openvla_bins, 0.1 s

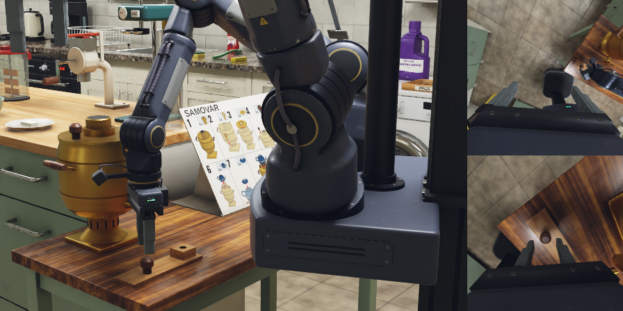R -176 177 1404, 0 97 23, -35 -22 91, 44. L -288 -171 1046, 0 97 23, 27 -22 94, 110. Base. Camera 1289, 0 -97 -23

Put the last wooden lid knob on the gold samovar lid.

128 132 129 128 128 128 103 128 128 128 128 128 128 255 128 128 128
